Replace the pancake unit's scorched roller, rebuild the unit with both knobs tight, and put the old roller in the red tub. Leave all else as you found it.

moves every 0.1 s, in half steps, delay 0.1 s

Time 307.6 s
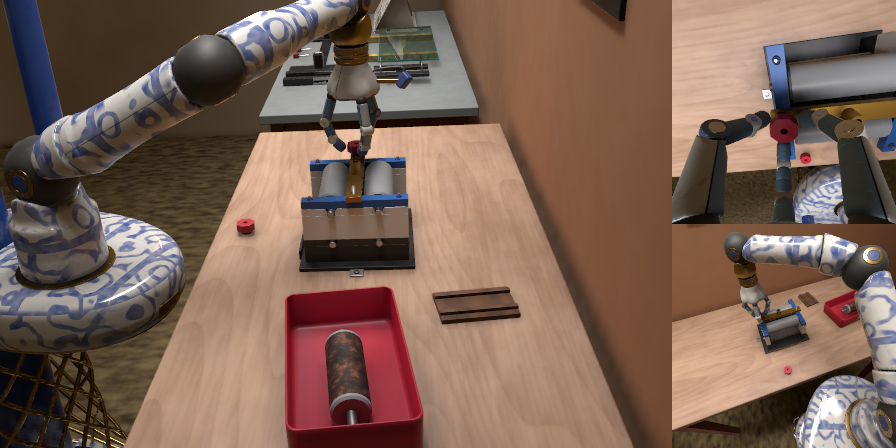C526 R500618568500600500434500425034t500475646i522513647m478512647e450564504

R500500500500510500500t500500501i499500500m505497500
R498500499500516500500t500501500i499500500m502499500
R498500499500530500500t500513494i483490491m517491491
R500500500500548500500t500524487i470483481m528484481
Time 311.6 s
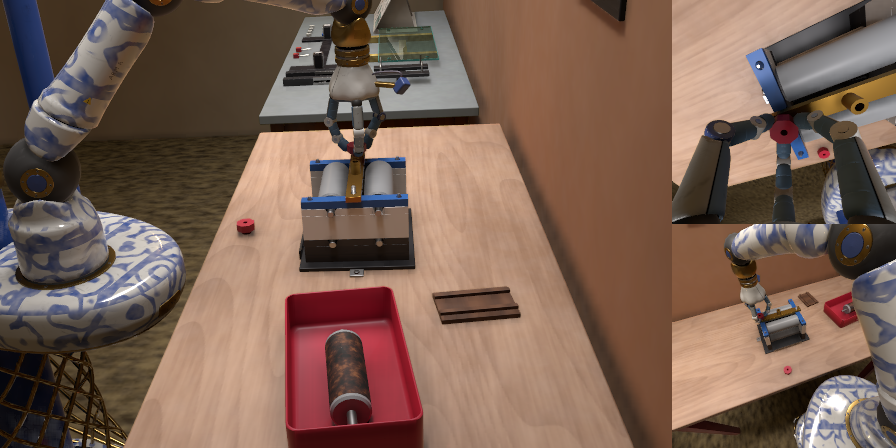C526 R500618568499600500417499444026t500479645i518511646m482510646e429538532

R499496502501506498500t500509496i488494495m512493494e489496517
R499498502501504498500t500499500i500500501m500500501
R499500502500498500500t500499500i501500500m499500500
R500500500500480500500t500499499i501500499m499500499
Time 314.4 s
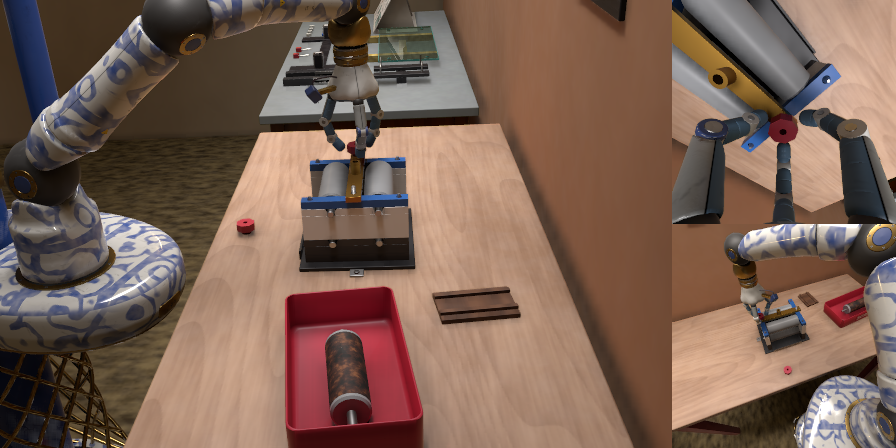C526 R500618568500600500460500592042t500470647i525514646m474514647e441549511

R500500500499386502500
R500500500500384500500
R498500499500386500500e515526484
R498500499500386500500
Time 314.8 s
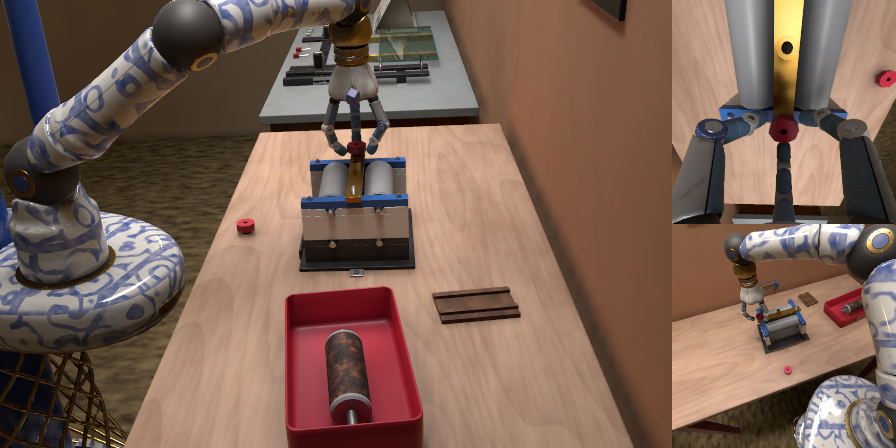C526 R500618568500600500405500533042t500470647i525514646m474514647e445554507

R502500501500386500500
R499498502498386499500e514526490
R500500500498390499500
R500500500500412500500
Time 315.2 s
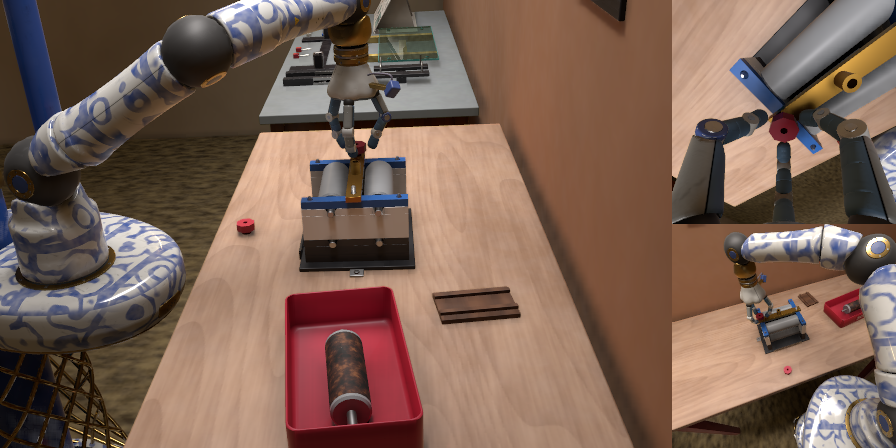C526 R500618568500600500412500452042t500470647i525514646m474514647e448560505

R500500500500438500500e517530489
R500500500500468500500
hold
R497498501500498500500
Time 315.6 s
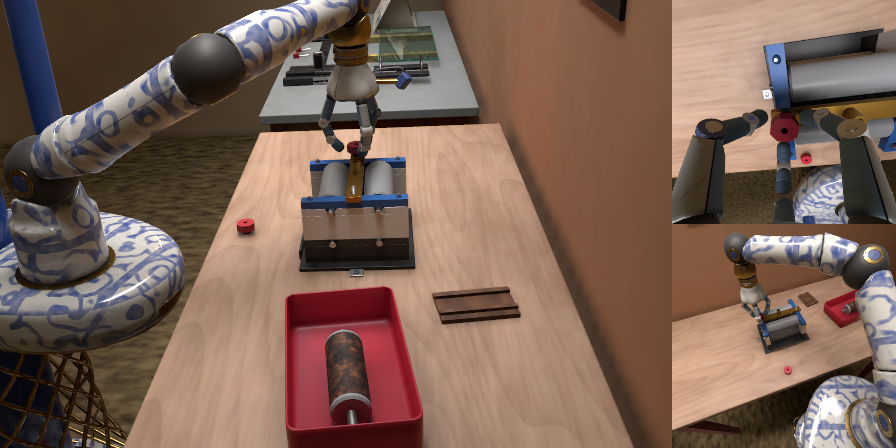C526 R500618568500600500436500423042t500470647i525514646m474514647e450564504

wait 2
R500500500
Rt500503500i498499500m502499500
R500500500500504500500t500505500i496498500m504498500
R500500500500506500500t500505500m504498500
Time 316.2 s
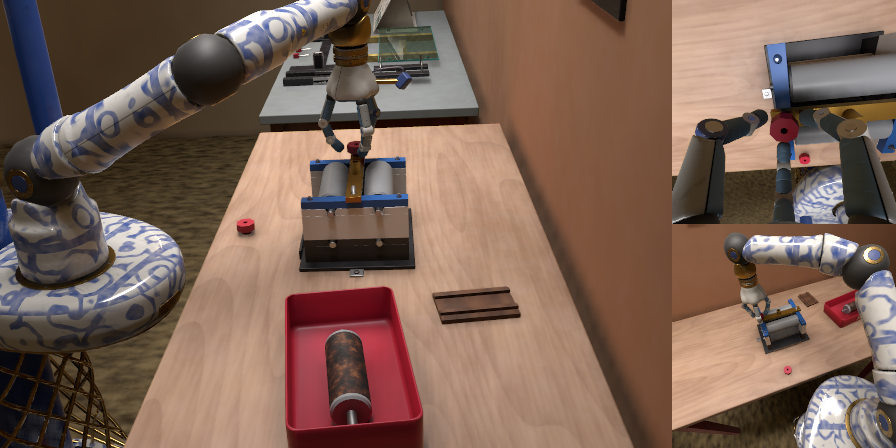C526 R500618568500600500436500423040t500472647i524514646m475514647e450564504

R500498500500506500500t500505500i496498500m504498500
R500498500500506500500t500505500i496498500m504498500
R500500500500510500500t500500499i496498500m504498500
R498500499500516500500t500500499i500501500m504498500e500500500
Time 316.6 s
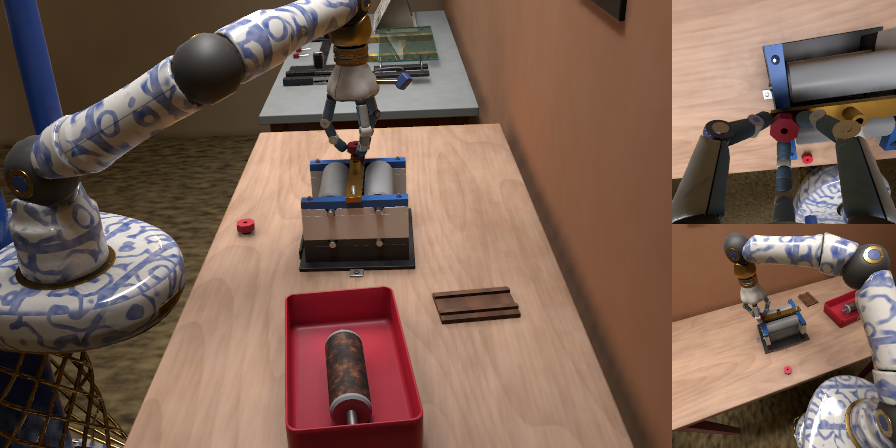C526 R500618568500600500433500426031t500476647i521512647m480511647e450563504

R498500499500530500500t500502499i499499499m501500499
R500500500500546500500t500516494i483491491m515491491
R500500500500574500500t500526488i471484482m527485482e495488504
R500498500500598500500t500526487i470484481m528484481
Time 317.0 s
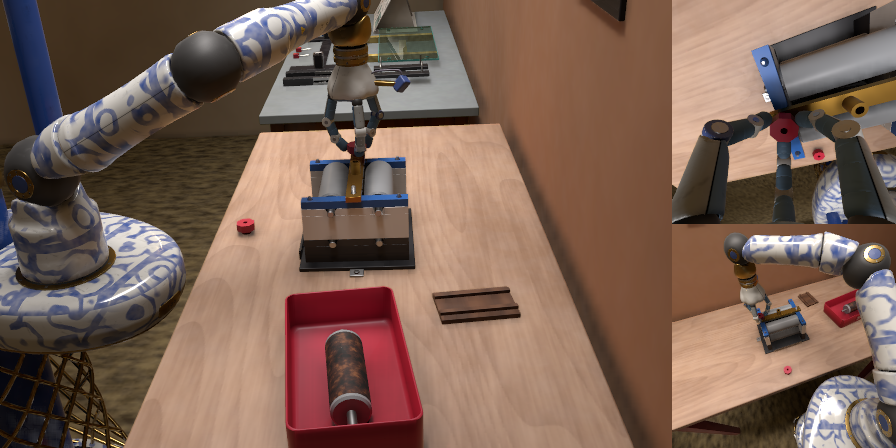C526 R500618568500600500416500446028t500478646i520511646m482510646e449562504

R498498499500610500500t500526486i469483479m529483480
R498498499500612500500t500529483i466482475m532480475
R498498499500612500500t500532480i463480471m535479471e486478510
R498498499500612500500t500533479i462480469m537478469
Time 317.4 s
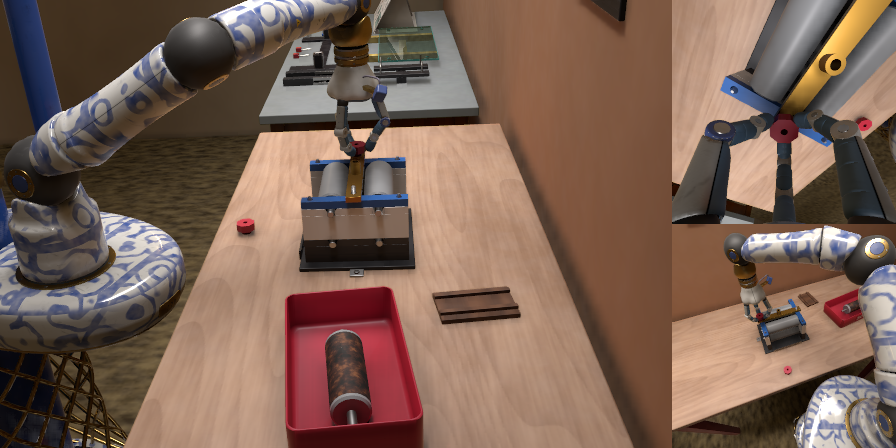C526 R500618568500600500401500512026t500478646i519510645m483511645e447558506

R498498499501610498500
R497496501501612498500t500532480m537477469e486478510
R497496501502612501500
R497498501502612501500
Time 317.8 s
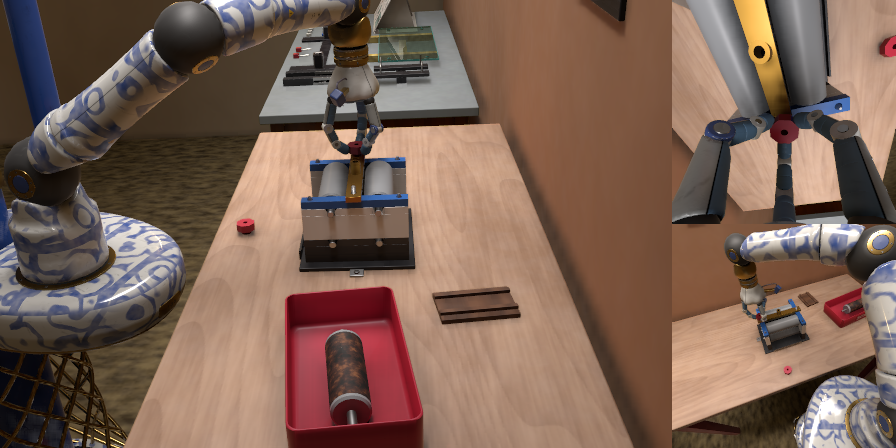C526 R500618568500600500449500586026t500479646i519510645m482511645e444552509

R497496501500612500500
R499496502500612500500
R499496502501612498500e486480517
R499496502501610498500
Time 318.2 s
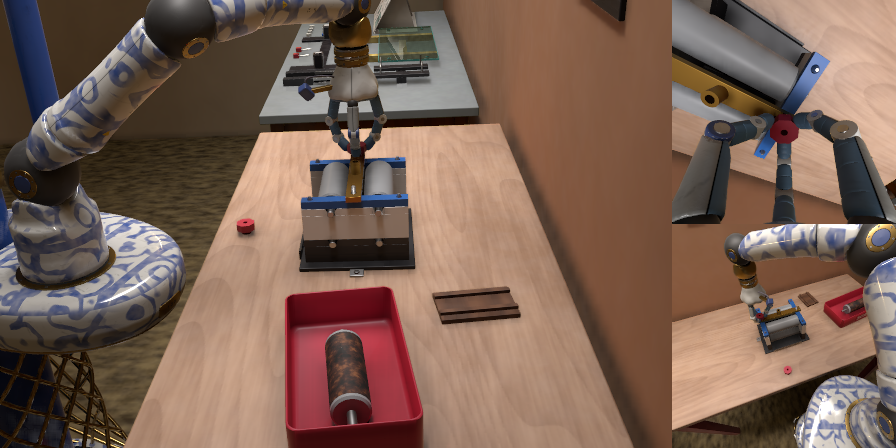C526 R500618568500600500527500596026t500479646i519510645m482511645e440547513

R500496500500612500500i462481470
R500496500500612500500
R500496500501612498500
R500496500501612498500e486486517
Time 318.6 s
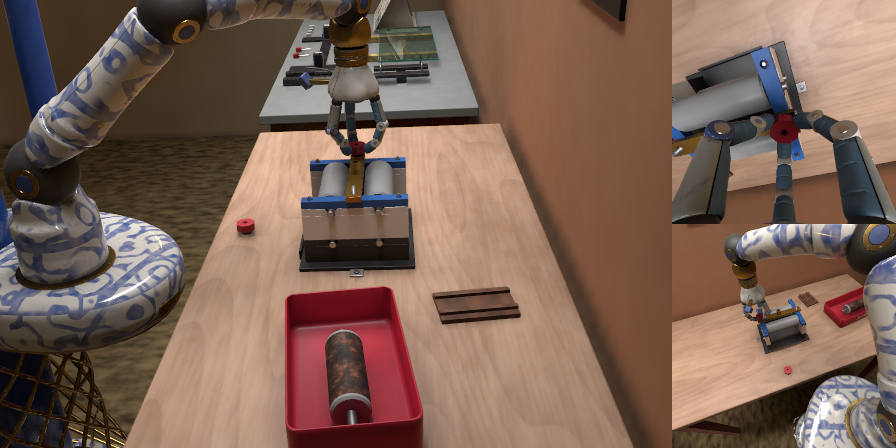C526 R500618568500600500589500546026t500479646i519510645m482511645e437544518

R500496500501612498500
R500496500501612498500
R500496500500612500500
R500496500500612500500
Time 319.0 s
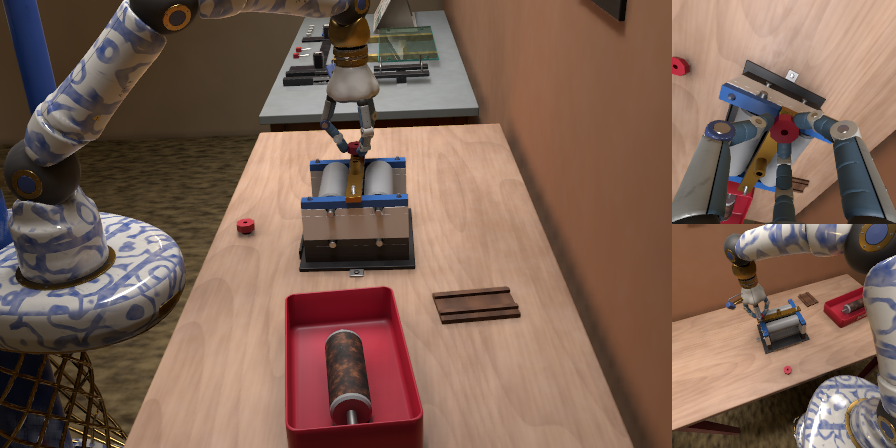C526 R500619568500600500594500467026t500479646i519510645m482511645e434541522

R500496500501612498500
R500496500501612498500e490492515
R500496500501612498500
R501496498500612500500
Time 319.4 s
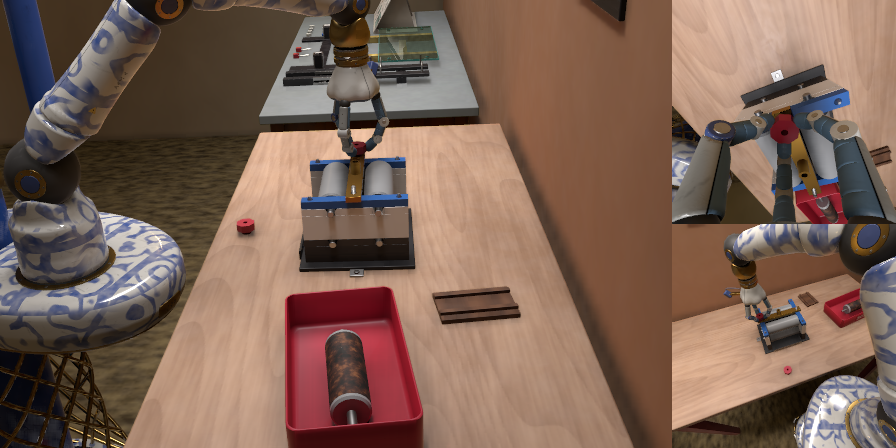C526 R500619568500600500541500409026t500479646i519510645m482511645e432539526

R500496500500612500500
R500496500500610500500i461481469m537476468
R498496499501610498500
R498496499501608498500
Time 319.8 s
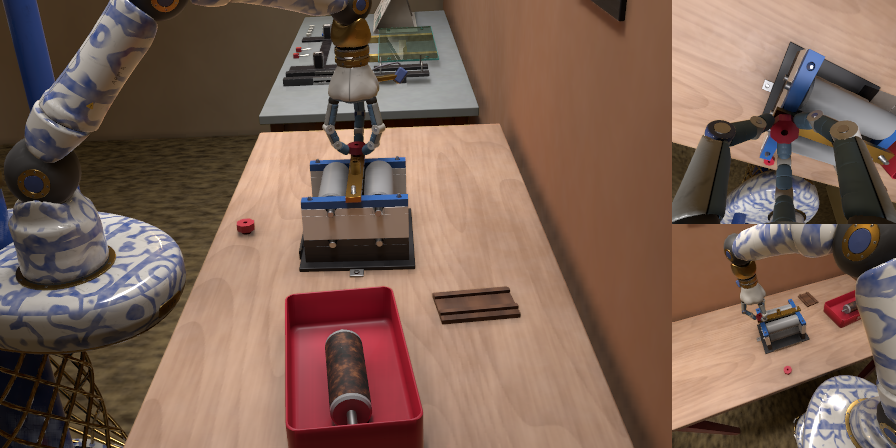C526 R500619568499600500463500407026t500479646i518510645m482510645e430538530

R498496499500588500500e493498510
R500496500500562500500
R500496500500532500500
Rt500527485i466484477m533479475
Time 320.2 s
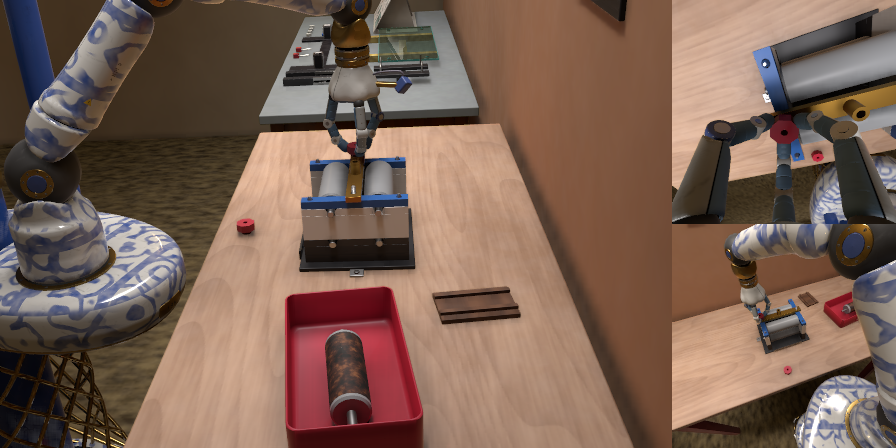C526 R500619568500600500419500442026t500479646i518510645m482510645e429538532

R498496499498502499500t500524487i469486480m530481478
Rt500527485i465484476m533479474
Rt500531482i462482472m536477470
Rt500525486i469485479m530481478
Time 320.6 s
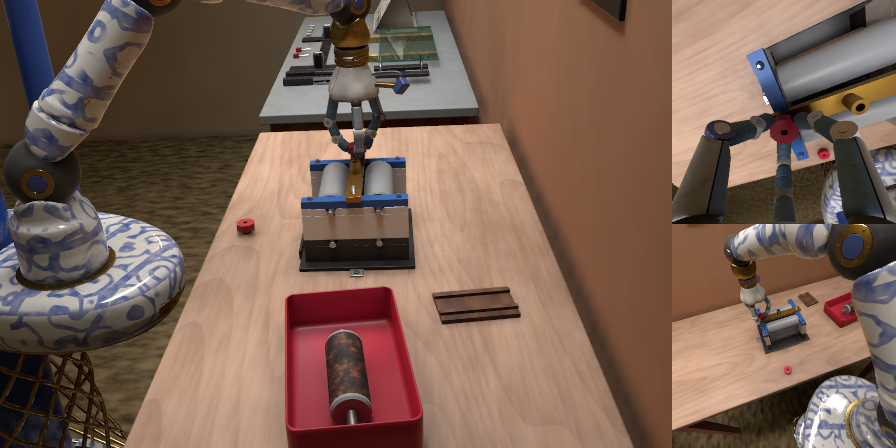C526 R500619568500600500418500443026t500479646i518510646m482510646e429538532

R498496499500502500500t500509497i488494495m511493495e496498509
R498498499500506500500t500499500i501500500m500500501e493496514
Rt500499500i501501500m499501500
R500500500500498500500t500499499i501501499m499501499
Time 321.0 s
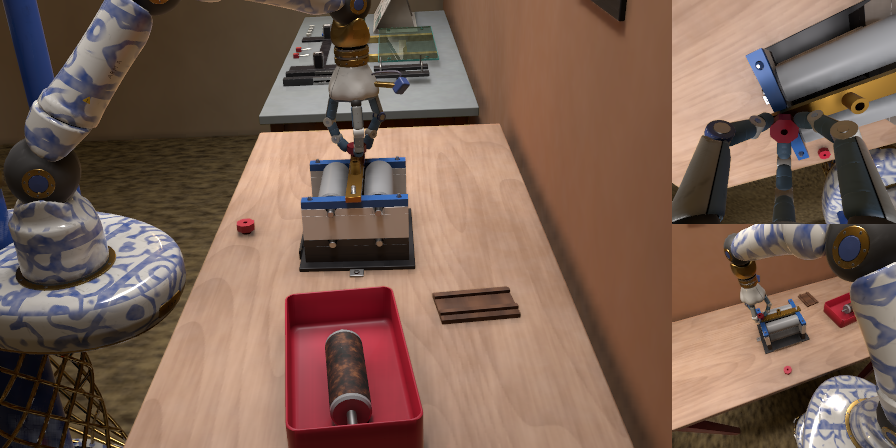C526 R500618568500600500416500445030t500477647i521511646m481511647e428537534

R500500500500480500500t500499499i501502499m498501499
R498500499500458500500t500496500i503503500m495502500
R498500499500428500500t500495500i504503500m495503500
R500500500500404500500i503502501m496502501
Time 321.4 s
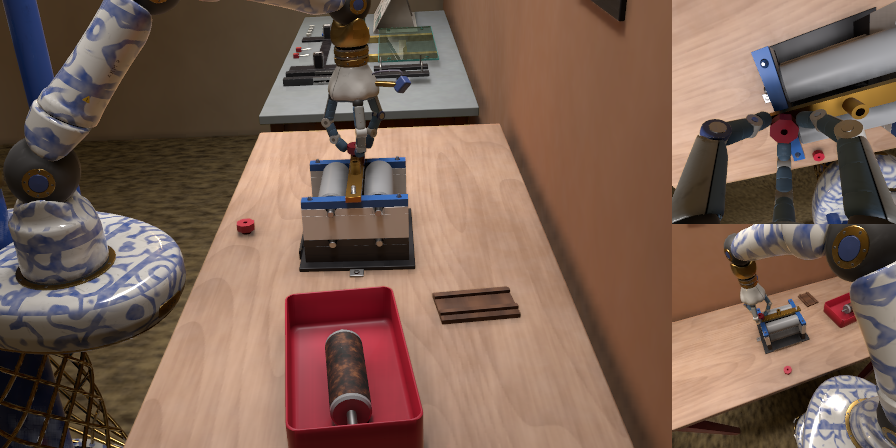C526 R500619568500600500430500429036t500474646i523513646m477513646e429537533

R500500500500392500500
R500498500500390500500
R500500500499390502500
R500500500499390502500t500500501
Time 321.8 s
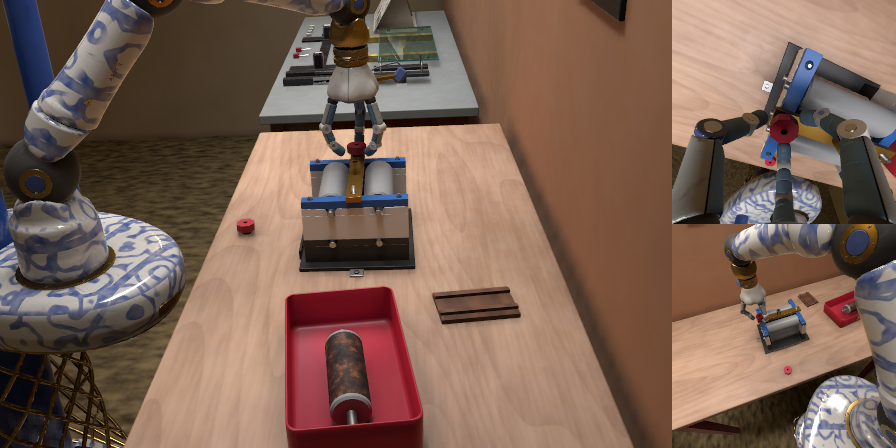C526 R500618568500600500500500400042t500471646i525514647m474515647e430538530

R501500498500388500500
R498498499500388500500e510506473
R500498500500388500500
R500500500500394500500
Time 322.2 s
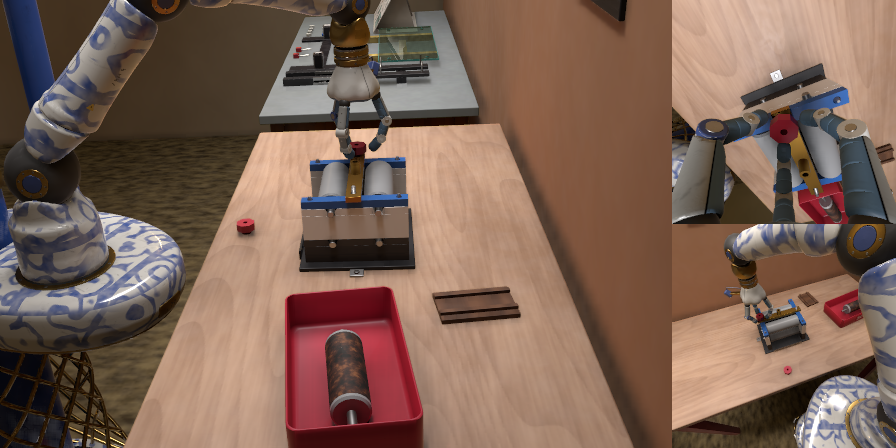C526 R500618568500600500572500431042t500471647i525514647m474515647e432540525

R500500500500414500500
R500500500500440500500
R501500498500468500500
hold
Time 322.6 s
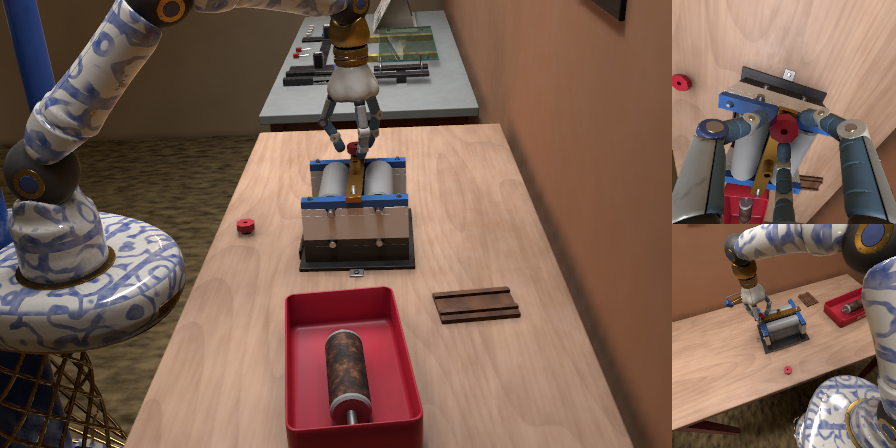C526 R500618568500600500598500479042t500471647i525514647m474515647e434540523

hold
hold
R500498500500504500500t500506500i496498500m505497500
R500498500500506500500
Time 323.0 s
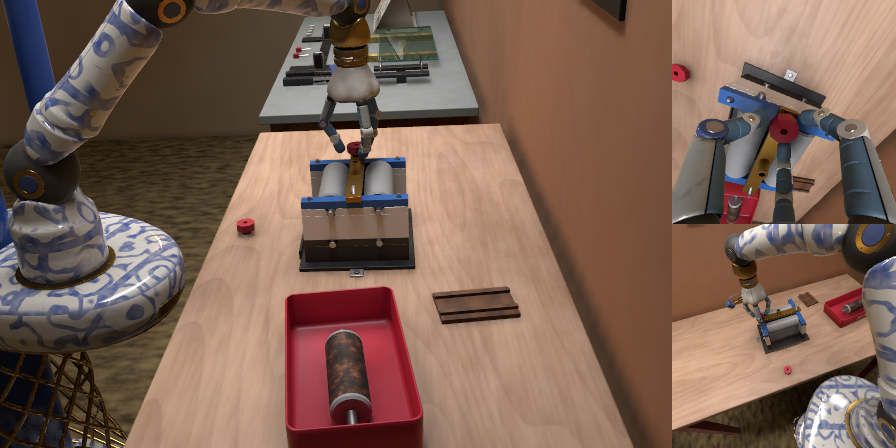C526 R500619567500600500598500481042t500471647i525514647m475515647e434540523

R500500500500506500500t500506500i496498500m505497500
R498500499500506500500t500506500i496497500m505497500
R498500499500510500500t500501499i496497500m505497500
R500500500500516500500i499500500m502499500
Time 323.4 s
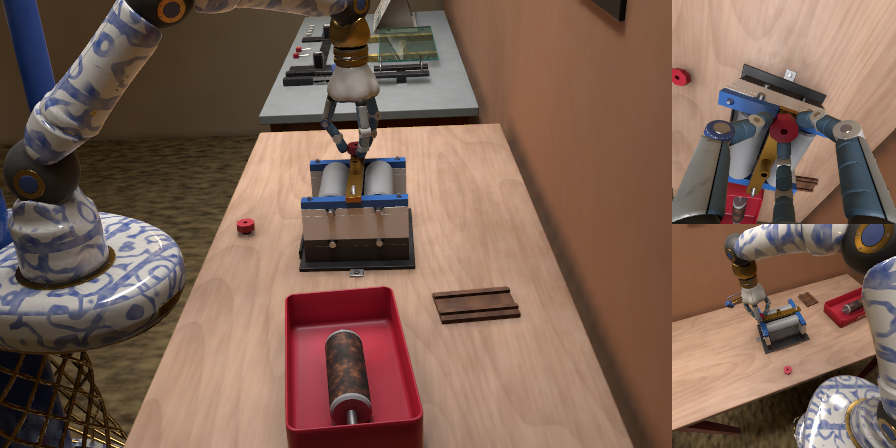C526 R500618567500600500597500476030t500477648i521512647m480512647e433540523

R500500500500526500500t500515493i483491491m516490491
R500500500500540500500t500528486i469483479m529482479
R500498500500564500500t500528485i466482477m532480476
R500498500500584500500t500525487i469485480m528481480
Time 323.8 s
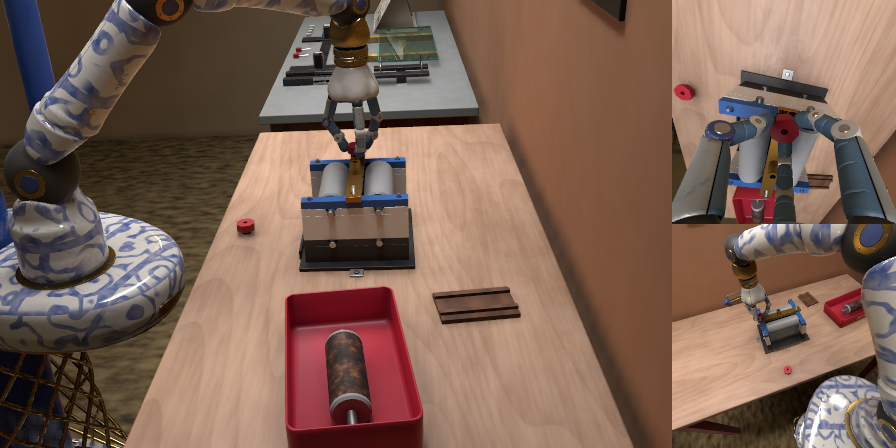C526 R500619568500600500591500459027t500479646i521510646m483512646e433540524

R501498498500594500500i469487481m527480480e494496513
R501496498500594500500t500525486i467487479m528479478
R501496498501576498500t500528484i463485475m531476474
R501496498501554498500t500531481i459485470m533474470
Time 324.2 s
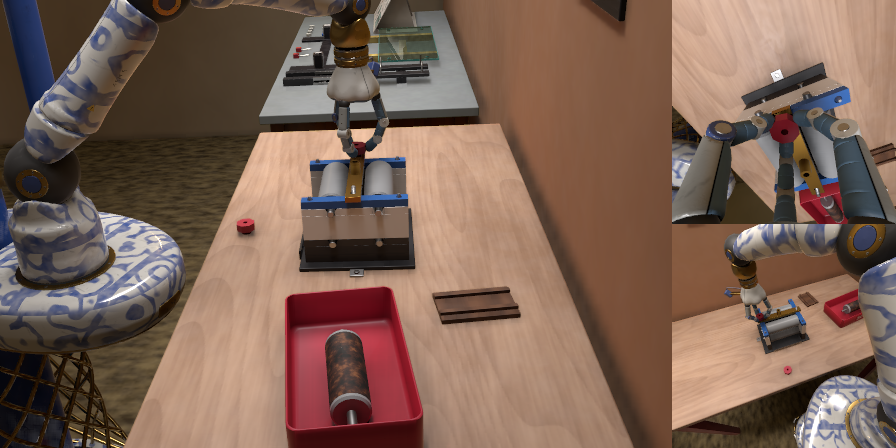C526 R500619568499600500543500410026t500480646i522508646m485513646e431539528

R501496498500530500500t500533480i458484468m534473468
Ri457485468m534472468
Rt500532480
hold
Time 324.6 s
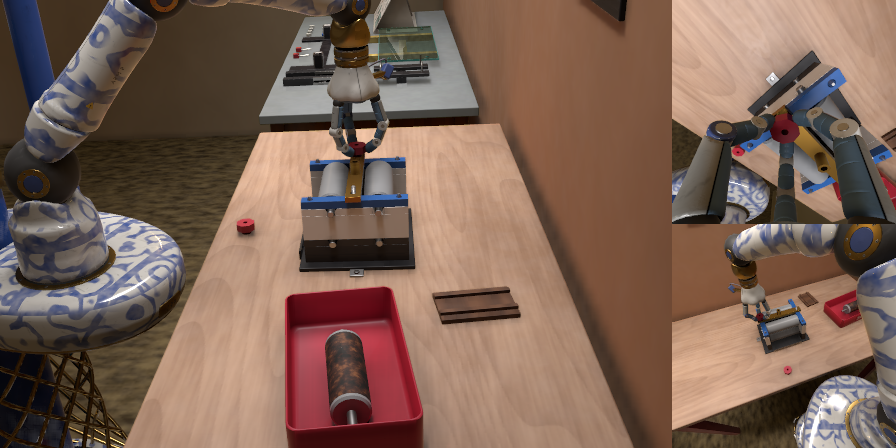C526 R500619568499600500526500403026t500480646i521508646m484513646e431539528

R501496498498502499500
R501496498498514499500i457486468m533471467
R501496498500532500500
R501496498501554498500
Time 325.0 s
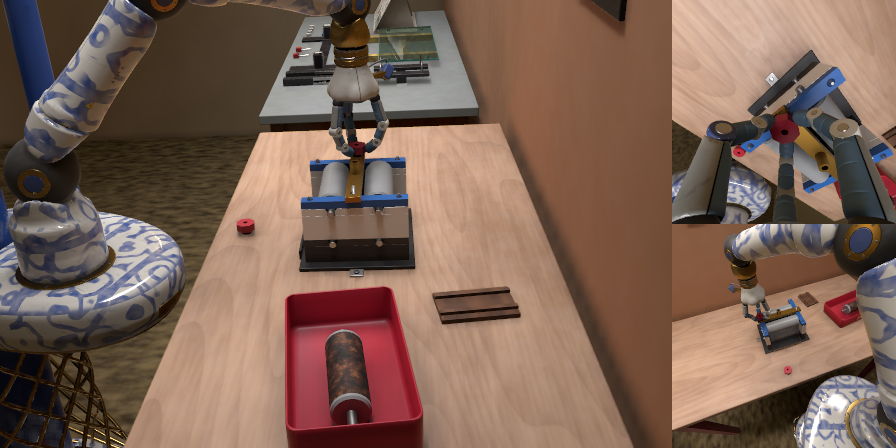C526 R500619568499600500519500402026t500480646i521508646m484513646e431538529

R501496498501572498500i456487468m533470467
R501496498500580500500
R501496498500580500500
R499496497500564500500
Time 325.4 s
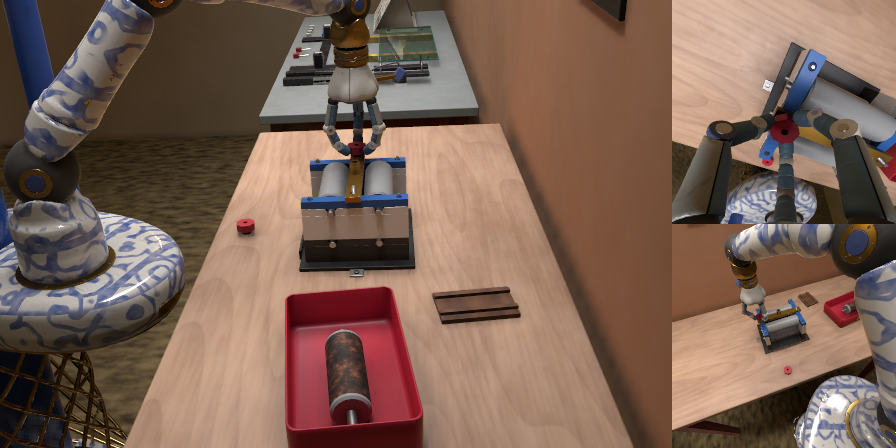C526 R500619568499600500470500405026t500480646i521508646m484513646e429538532

R499496497500546500500t501532480i456488467m533469467
R501496498498526499500
R501496498498512499500t501532480m530467467
hold
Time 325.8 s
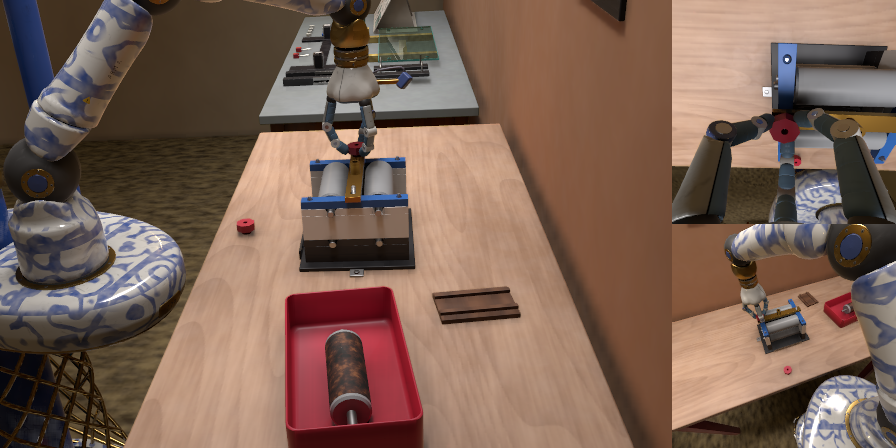C526 R500619568500600500446500416026t500480646i521509646m485514646e429537533

hold
Rt501517492i473492486m519480486
R502494497t500501500i499500500m501500500
Rt500499500i500501500m499500500
R502494497t500499500i500501500m498500500
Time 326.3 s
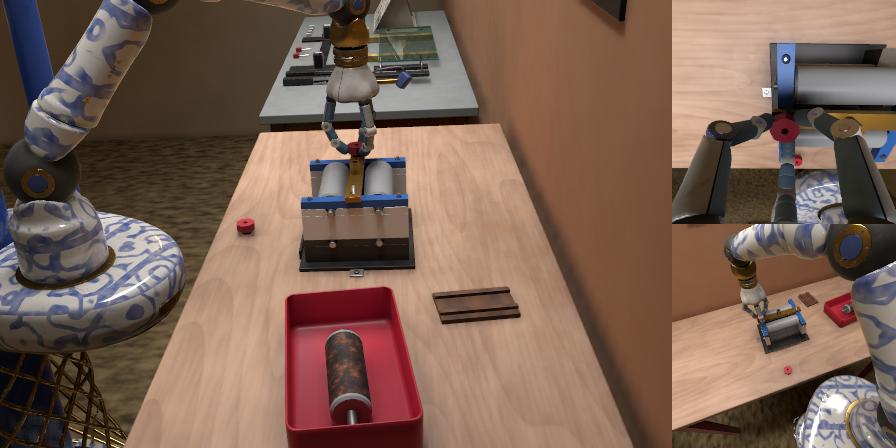C526 R500618568500600500445500416029t500478647i523508647m485515647e429537533

R499484497t500499499i500502499
R498470499t500498499i501502499m499500499
R494454498500494500500t500494499i504504500m493501499
R487446498500482500500t500494500i503504501m492501500
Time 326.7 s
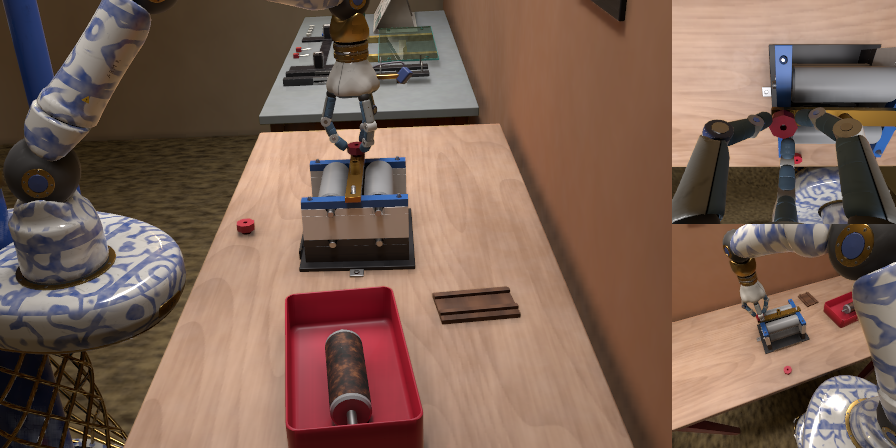C526 R500614567500600500445500417033t500476646i523511646m483515646e427536533

R469458496500454500500m493500501e475480479
R449478493500428500500
R437500490499410502500i500501500m498499500
R433512492499402502500
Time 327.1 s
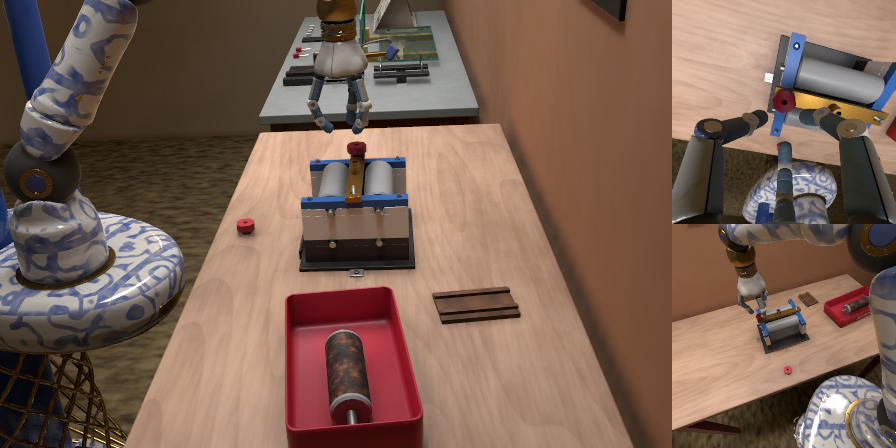C526 R492607566501600500480500402043t500470646i526514647m475516647e419531528

R433522492499400502500
R430526490499398502500
R430528490499400502500
R432530491499400502500
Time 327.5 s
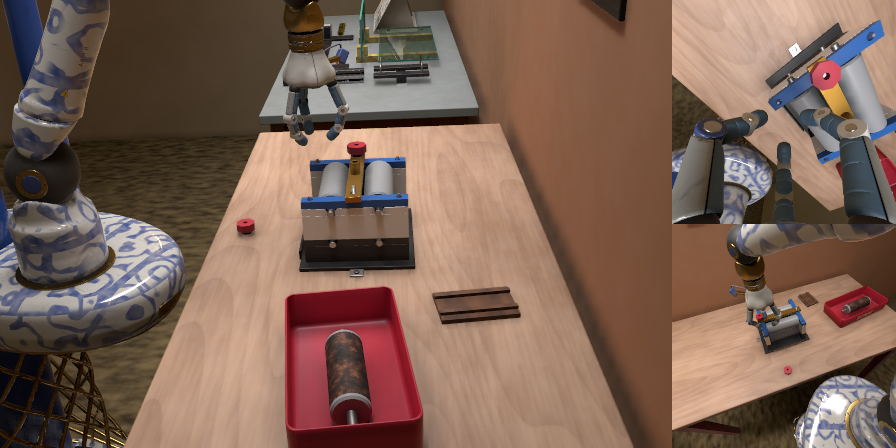C526 R478612565500600500551500414043t500470646i526514647m474515646e409525525

R432534491499400502500
R432538491499398502500
R432544491499400502500
R433550492499400502500
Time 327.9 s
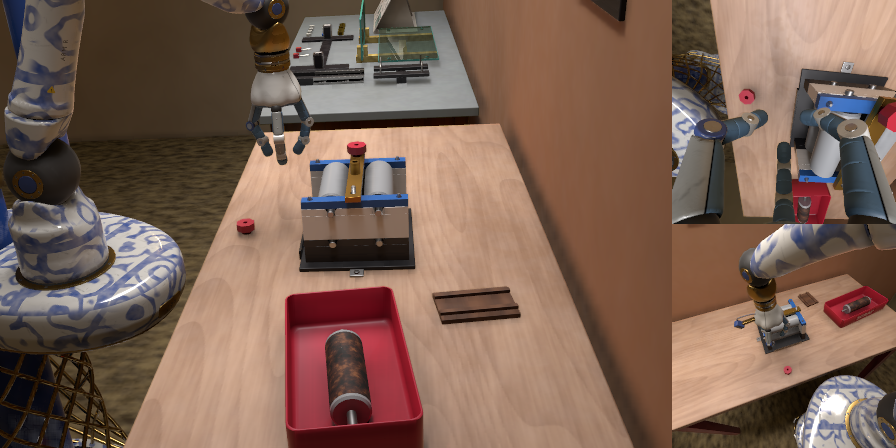C526 R463620563501600500595499470043t500470646i526514647m474515646e400522523

R433562492499402502500
R438572493501410503500
R453572495501430503500
R469566496500454500500
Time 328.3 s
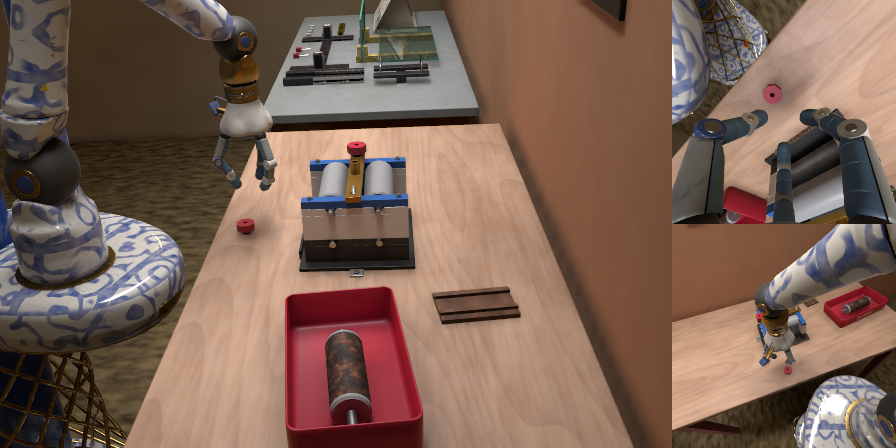C526 R450633561500600500593500535043t500470646i526514647m474515646e398522523

R484552499500474500500
R491536499
R498520499500498500500
R501510498500500500500
